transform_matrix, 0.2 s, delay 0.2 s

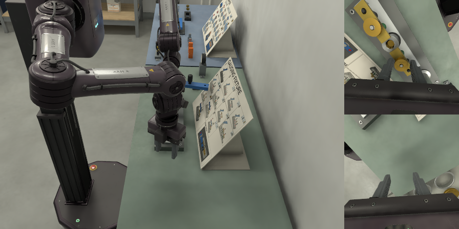R 405 -383 1047, 0 0 -100, 87 -49 0, 50. L 411 -28 973, 0 0 -100, -78 63 0, 38. Base. Camera 421 -1049 1754, 0 77 -64, 100 2 3
right matrix: 0.491 0.871 0.002 0.405 0.871 -0.491 -0.003 -0.383 -0.002 0.004 -1.000 1.047; gripper: 0.050
left matrix: -0.625 -0.780 0.000 0.411 -0.780 0.625 0.000 -0.028 0.000 0.000 -1.000 0.973; gripper: 0.038
base: 0.000 0.000 0.000

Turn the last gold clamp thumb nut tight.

right matrix: 0.491 0.871 0.002 0.405 0.871 -0.491 -0.003 -0.384 -0.002 0.003 -1.000 1.047
left matrix: 0.220 -0.976 -0.002 0.411 -0.976 -0.220 0.000 -0.028 -0.001 0.002 -1.000 0.973
